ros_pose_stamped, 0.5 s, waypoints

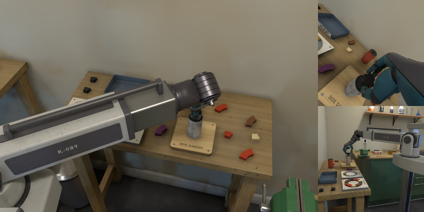R 379 -534 150, 0 0 -100, 99 -11 0, 33, tips 18 23 122, 24 72 123, 6 70 122, -8 29 69, -16 30 59. Base. Camera -318 -426 883, 70 2 -71, 0 -100 -2
pose: {position: {x: 0.3793, y: -0.5339, z: 0.1502}, orientation: {x: 0.746, y: 0.665, z: -0.001, w: 0.001}}
gripper: {position: 0.0335}
thumb: {thumb_x: 0.0177, thumb_y: 0.0226, thumb_z: 0.1218}
index: {index_x: 0.0241, index_y: 0.0718, index_z: 0.1234}
middle: {middle_x: 0.0061, middle_y: 0.0703, middle_z: 0.1219}
ring: {ring_x: -0.0075, ring_y: 0.0286, ring_z: 0.0690}
little: {little_x: -0.0164, little_y: 0.0299, little_z: 0.0594}
base: {forward: 0.0000, left: 0.0000, turn_left: 0.000}

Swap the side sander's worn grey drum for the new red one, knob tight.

pose: {position: {x: 0.3784, y: -0.5343, z: 0.1495}, orientation: {x: 0.952, y: 0.307, z: 0.001, w: -0.004}}
gripper: {position: 0.0432}
thumb: {thumb_x: 0.0159, thumb_y: 0.0172, thumb_z: 0.1218}
index: {index_x: 0.0241, index_y: 0.0761, index_z: 0.1232}
middle: {middle_x: 0.0061, middle_y: 0.0758, middle_z: 0.1230}
ring: {ring_x: -0.0086, ring_y: 0.0308, ring_z: 0.0742}
little: {little_x: -0.0173, little_y: 0.0309, little_z: 0.0675}
base: {forward: 0.0000, left: -0.0001, turn_left: 0.000}
